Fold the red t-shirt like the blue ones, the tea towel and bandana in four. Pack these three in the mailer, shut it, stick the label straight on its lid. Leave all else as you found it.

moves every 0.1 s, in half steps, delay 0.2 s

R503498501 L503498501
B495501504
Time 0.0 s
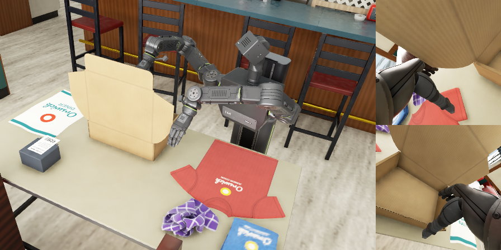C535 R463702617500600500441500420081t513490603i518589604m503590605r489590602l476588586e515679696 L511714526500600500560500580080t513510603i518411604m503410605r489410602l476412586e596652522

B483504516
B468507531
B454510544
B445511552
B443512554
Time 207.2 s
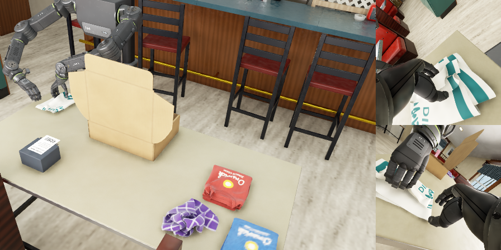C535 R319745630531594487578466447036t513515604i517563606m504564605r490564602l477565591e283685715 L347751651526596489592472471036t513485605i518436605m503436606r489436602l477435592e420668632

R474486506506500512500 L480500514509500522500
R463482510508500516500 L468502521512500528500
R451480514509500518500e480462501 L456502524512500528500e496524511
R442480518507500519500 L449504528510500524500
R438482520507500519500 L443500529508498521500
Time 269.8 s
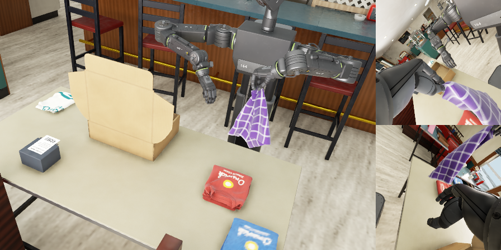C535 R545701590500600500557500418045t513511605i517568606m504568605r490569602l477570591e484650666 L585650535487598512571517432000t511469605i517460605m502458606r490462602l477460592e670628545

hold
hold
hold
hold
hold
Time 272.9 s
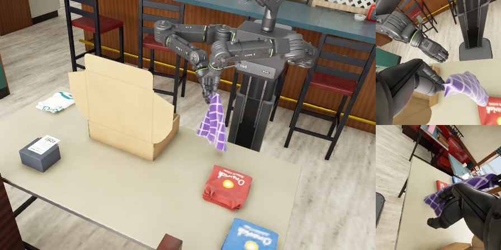C535 R545701591500600500557500418045t513511605i517568606m504568605r490569602l477570591e484650666 L543672554507594467522467408000t511469605i517459605m502458606r490462602l477460592e614616562

L491508509
hold
hold
hold
hold
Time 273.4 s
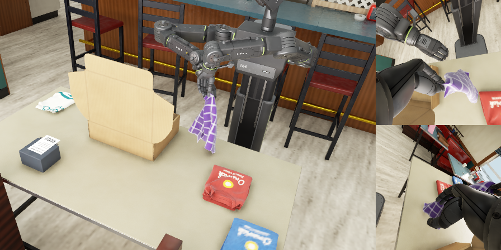C535 R545701590500600500557500418045t513511605i517568606m504568605r490569602l477570591e484650666 L540674555507593463517463409000t511469605i517459605m502458606r490462602l477460592e611617565

hold
hold
L505498502
hold
hold
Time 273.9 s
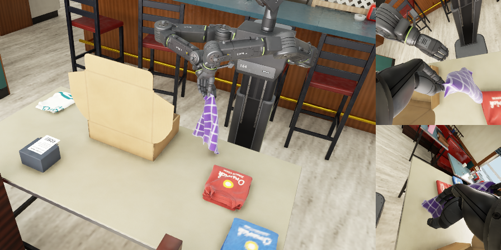C535 R545701591500600500557500418045t513511605i517568606m504568605r490569602l477570591e484650666 L540674555506593463517463409000t511469605i517459605m502458606r490462602l477460592e611617565

hold
hold
hold
hold
hold
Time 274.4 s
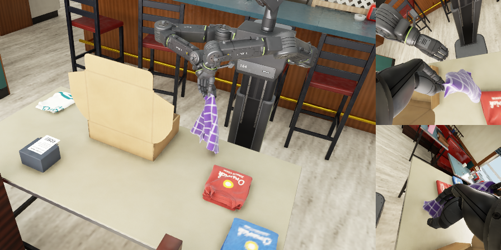C535 R545701591500600500557500418045t513511605i517568606m504568605r490569602l477570591e484650666 L541674555506593463517463409000t511469605i517459605m502458606r490462602l477460592e611617565

hold
hold
hold
hold
hold
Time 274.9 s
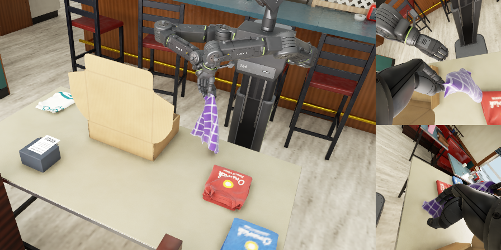C535 R545701591500600500557500418045t513511605i517568606m504568605r490569602l477570591e484650666 L541674555506593463517463409000t511469605i517459605m502458606r490462602l477460592e611617565

hold
hold
hold
hold
hold
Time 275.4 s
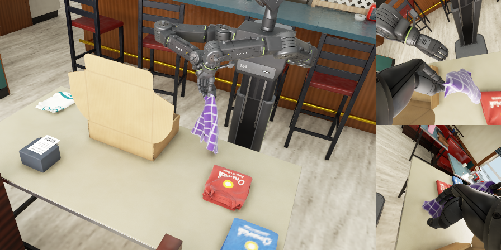C535 R545701591500600500557500418045t513511605i517568606m504568605r490569602l477570591e484650666 L541674555506593463517463409000t511469605i517459605m502458606r490462602l477460592e611617565

hold
hold
hold
hold
hold
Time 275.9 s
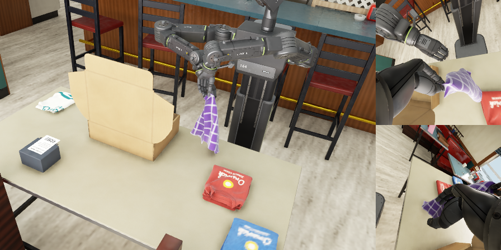C535 R545701591500600500557500418045t513511605i517568606m504568605r490569602l477570591e484650666 L541674555506593463517463409000t511469605i517459605m502458606r490462602l477460592e611617565

hold
hold
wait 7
L509500500
L517502498502500499500
L531506495502502499500e526508476
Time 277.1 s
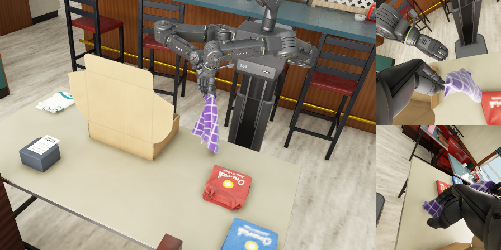C535 R545701591500600500557500418045t513511605i517568606m504568605r490569602l477570591e484650666 L541674555506593463517463409000t511469605i517459605m502458606r490462602l477460592e611617565

L546510493504504500500e541514461
L558514491505504502500e556516451
L568518488507504501500e561508456
L571520486507504501500e563502461
L571524486509506500500e561502466
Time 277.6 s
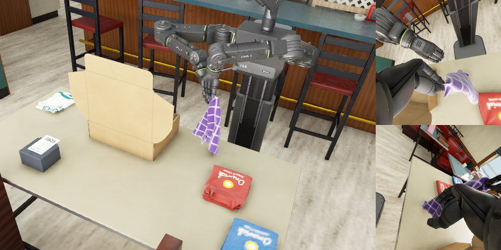C535 R545701590500600500557500418045t513511605i517568606m504568605r490569602l477570591e484650666 L547676554506593465516465408000t511469605i517459605m502458606r490462602l477460592e620618558

L571526486509506500500e560508467
L571528486509504500500e561510469
L571532484509502500500e560512472
L569534485510502502500e558516473
L567538486510502502500e555518476
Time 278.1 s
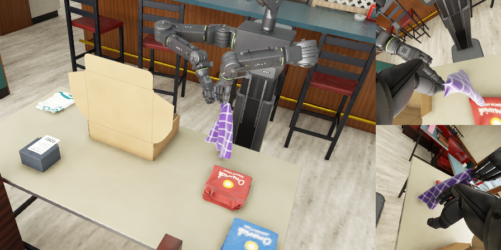C535 R545701591500600500557500418045t513511605i517568606m504568605r490569602l477570591e484650666 L560681551504595469513469406000t511469605i517459605m502457606r490462602l477460592e630618552

L565538487510502502500
L564540485509502500500
L564540485509500500500
L564542485509500500500
L563542486509500500500
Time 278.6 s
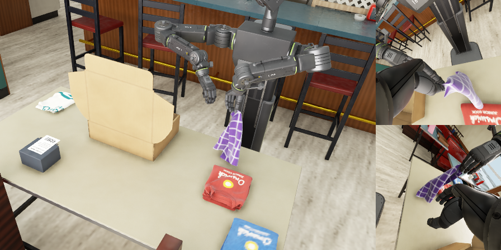C535 R545701591500600500557500418045t513511605i517568606m504568605r490569602l477570591e484650666 L572688548502597475512475404000t511469605i517459605m502457606r490462602l477460592e642621547

L562544484509500500500e547526487
L562544484509500500500e546524490
L562544484507498501500e547522492
L563544486508496503500e547526492
L563544486508494503500
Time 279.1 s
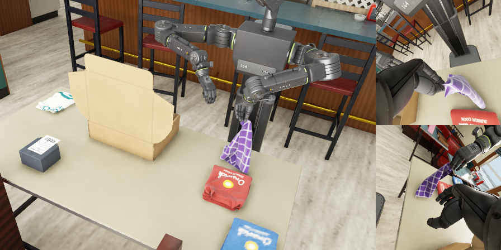C535 R545701590500600500557500418045t513511605i517568606m504568605r490569602l477570591e484650667 L584697545502598481512481403000t511469605i517460605m502457606r490462602l477460592e652627544

L561544487510494502500
L560546485509494500500
L559548483509496500500
L559548483507496501500
L557548484507496501500
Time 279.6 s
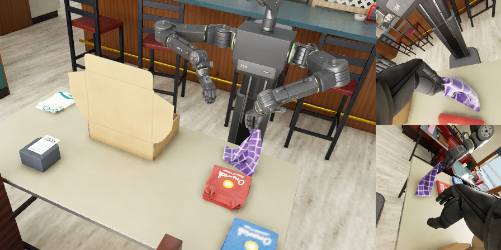C535 R545701590500600500557500418045t513511605i517568606m504568605r490569602l477570591e484650667 L596706542501599487516487402000t511469605i517460605m502458606r490462602l477460592e662632543

L557548484507494501500
L557548484509494500500
L557548484510492502500
L556548483513488503500
L554550484513486504500
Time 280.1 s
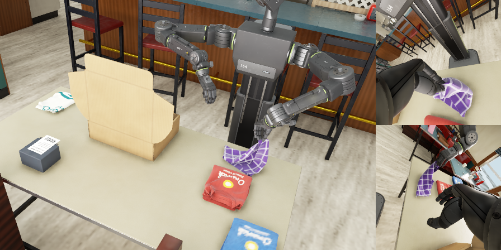C535 R545701590500600500557500418045t513511605i517568606m504568605r490569602l477570591e484650667 L607716538501600493519493402000t511469605i517460605m502458606r490462602l477460592e670639543

L554552484516484505500
L554552482516484505500
L552552483516484505500e519538506
L548548484516486505500
L542544485513486504500
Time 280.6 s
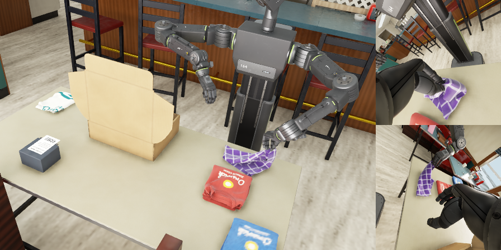C535 R545701590500600500557500418045t513511605i517568606m504568605r490569602l477570591e484650666 L619727535498600504529505404000t511469605i517460605m502458606r490462602l477460592e678650544

L532534488511490504500
L523524493505492502500
L514512497503496501500
hold
hold
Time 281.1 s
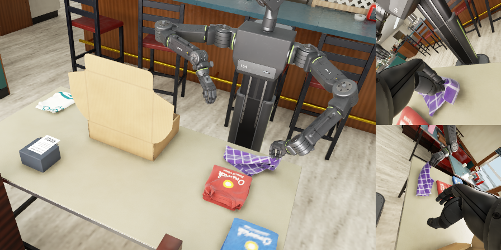C535 R546701590500600500557500418045t513511605i517568606m504568605r490569602l477570591e484650666 L626735532495599512536513408000t511469605i517460605m502458606r490462602l477460592e680655545

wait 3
L498498501
hold
hold
L499500503
hold
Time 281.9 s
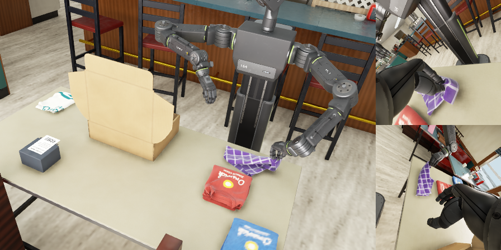C535 R545701590500600500557500418045t513511605i517568606m504568605r490569602l477570591e484650666 L626735532495599513537514408000t511469605i517460605m502458606r490462602l477460592e680655545

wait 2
L501498502
L501496502
L503492501
L506482499
L509472500
L513460498
L515452499
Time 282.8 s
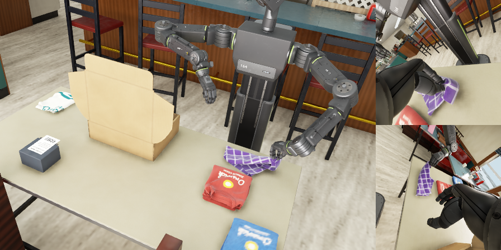C535 R545701590500600500557500418045t513511605i517568606m504568605r490569602l477570591e484650666 L626735532495599513537514408000t511469605i517460605m502458606r490462602l477460592e680655545

L517448498e518470504
L516450496
L514458497
L511470499
L507480501
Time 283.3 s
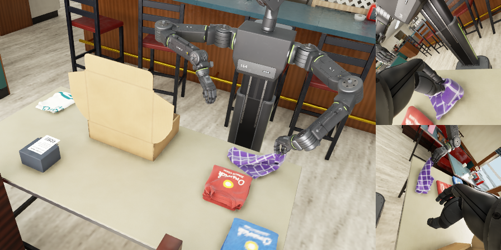C535 R546701590500600500557500418045t513511605i517568606m504568605r490569602l477570591e484650666 L629726531495599512537513408000t511469605i517460605m502458606r490462602l477460592e685650546

hold
hold
hold
L501498502
hold
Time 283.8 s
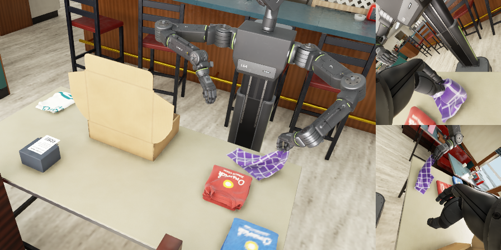C535 R545701590500600500557500418045t513511605i517568606m504568605r490569602l477570591e484650666 L630722531495599513537514408000t511469605i517460605m502458606r490462602l477460592e686648547

R503500501
R504502495502502499500
R510506488502504499500
R516512474505508497500
R527518460508512498500
R535524446512518496500
R542528438513520495500
R547532433515522495500
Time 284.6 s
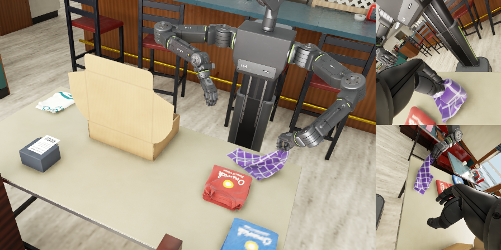C535 R548702587501600503554501416045t513511605i517568606m504568605r490569602l477570591e484651660 L630722531495599512537513408000t511469605i517460605m502458606r490462602l477460592e686648547

R549534433515522495500
R549536433515524495500
R551536433514524493500
R552536435512524494500
R553538437514524493500e542524411
